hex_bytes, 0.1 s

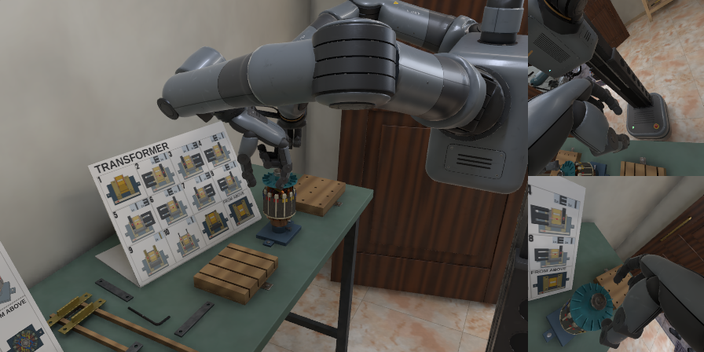R 51 476 1135, 1 100 0, 6 0 100, 41, tips 17 8 117, 27 85 118, 6 44 72, -13 40 64. L 2 384 810, 0 100 1, -100 0 -2, 20, tips 17 -21 124, 26 -72 125, 6 -44 75, -13 -40 67. Base. Camera 704, 0 42 91, 100 0 0

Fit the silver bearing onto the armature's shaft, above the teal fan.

72B7A075D8008008009277F57F2808800800800800800800800800800800800800800800800CAD800800800800800800800800800800800800800800800
